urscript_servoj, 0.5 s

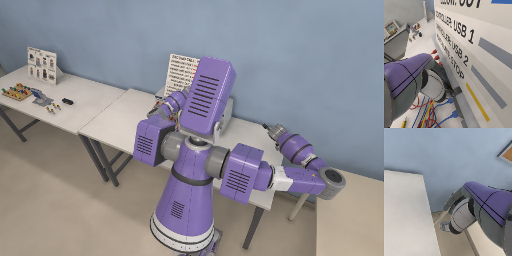R joints 82 71 -68 127 41 -88 94, 466 -306 193, 7 6 -100, 78 -62 2, 25, tips 15 27 124, 24 67 125, 7 66 125, -10 41 66. L joints 80 36 -51 62 21 -97 102, 609 411 126, 10 1 -100, -4 -100 -1, 6, tips 13 -36 124, 22 -57 125, 9 -57 124, -10 -43 56. Torso joints 468. Base. Camera -445 -245 1113, 64 34 -69, 44 -90 -3
servoj([1.4348, 1.2444, -1.1833, 2.2109, 0.7157, -1.5301, 1.6439]) # right
rq_move(188) # right
set_thumb([0.015, 0.027, 0.124]) # right
set_index([0.024, 0.067, 0.125]) # right
set_middle([0.007, 0.066, 0.125]) # right
set_ring([-0.010, 0.041, 0.066]) # right
servoj([1.3984, 0.6340, -0.8922, 1.0770, 0.3684, -1.6877, 1.7753]) # left
rq_move(239) # left
set_thumb([0.013, -0.036, 0.124]) # left
set_index([0.022, -0.057, 0.125]) # left
set_middle([0.009, -0.057, 0.124]) # left
set_ring([-0.010, -0.043, 0.056]) # left
set_torso([0.468])
set_base([0.000, 0.000, 0.0000])

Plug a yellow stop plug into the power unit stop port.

servoj([1.4344, 1.2430, -1.1838, 2.2042, 0.7163, -1.5259, 1.6406]) # right
rq_move(187) # right
set_thumb([0.015, 0.026, 0.124]) # right
set_index([0.024, 0.066, 0.125]) # right
servoj([1.4094, 0.6115, -0.8962, 1.0533, 0.3628, -1.6760, 1.7737]) # left
rq_move(255) # left
set_thumb([0.019, -0.068, 0.109]) # left
set_index([0.020, -0.040, 0.118]) # left
set_middle([0.005, -0.041, 0.116]) # left
set_base([0.000, 0.000, -0.0004])
